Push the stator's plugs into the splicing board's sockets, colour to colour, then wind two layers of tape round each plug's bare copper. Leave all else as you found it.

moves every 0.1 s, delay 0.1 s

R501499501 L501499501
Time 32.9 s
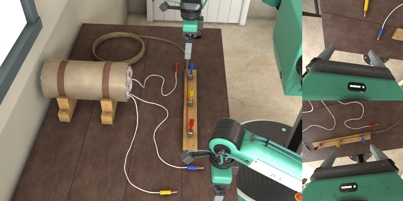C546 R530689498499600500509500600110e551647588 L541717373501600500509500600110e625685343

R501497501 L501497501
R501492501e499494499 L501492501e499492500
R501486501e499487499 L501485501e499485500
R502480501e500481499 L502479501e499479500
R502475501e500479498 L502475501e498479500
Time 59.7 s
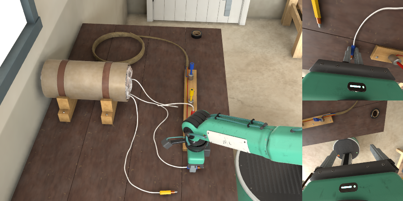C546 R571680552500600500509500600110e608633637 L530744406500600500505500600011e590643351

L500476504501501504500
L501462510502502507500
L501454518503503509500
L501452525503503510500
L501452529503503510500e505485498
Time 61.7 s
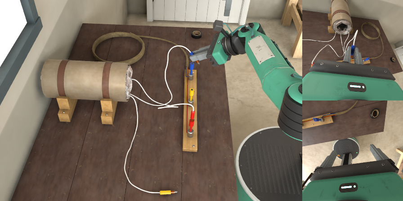C546 R571680552500600500509500600110e608633637 L532683481424553538539490592011e573633370

L503516548505505519500e468537542
Re500499500 L504519549506505519500e473544544
L505521547506505518500e478545544
L505523544505505518500e484545542
L506524535505505518500e492544534
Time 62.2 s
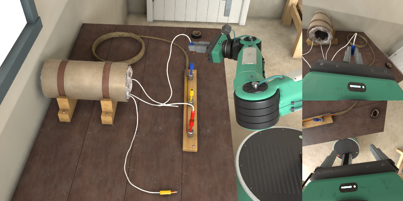C546 R570680552500600500509500600110e609633637 L534695508416520550550495587011e559655394

L509526522505505517500e499540522
L509526509504504513500e502530511
L506520502502502507500
L503513499501501503500
L501507499
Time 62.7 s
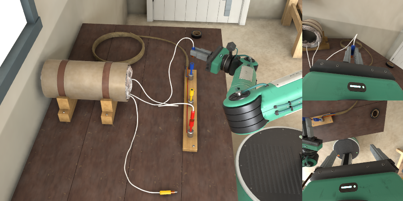C546 R571680552500600500509500600110e609632637 L537707514417500555555500583011e560670401

L501504499
hold
hold
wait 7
L501499498
hold
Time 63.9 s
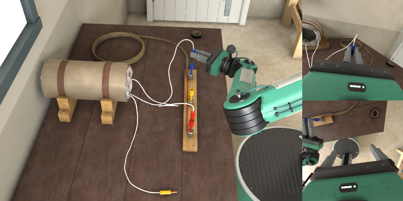C546 R571680552500600500509500600110e609632637 L537708514417500555555500583011e560671401

hold
hold
L501503498
L501506497
L501506497
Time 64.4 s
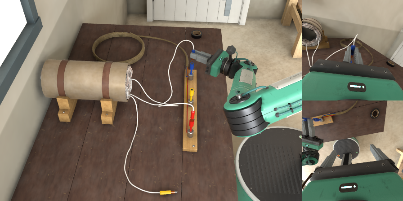C546 R571680552500600500509500600110e609632637 L537709514417500555555500583011e560672401

L501505498
L501505499
L501505500
L501504500e499500503
L501505499
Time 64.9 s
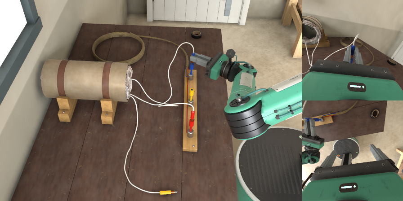C546 R571680552500600500509500600110e609632637 L537712514417500555555500583011e561674401

hold
hold
hold
L501505499
L501508499
L501510499
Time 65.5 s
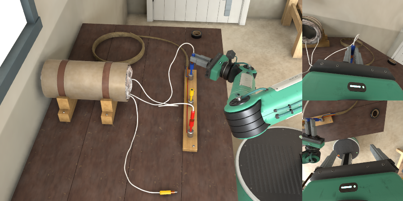C546 R571680552500600500509500600110e609632637 L537713514417499555555500583011e561675401

L501510499
L501511499
L500512499
hold
L500510499
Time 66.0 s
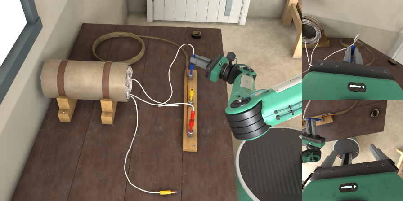C546 R571680552500600500509500600110e608632637 L538714514417497555555500583011e561676402

L500507499
L501503499e498495500
L501500499
L501498499499500499500
hold
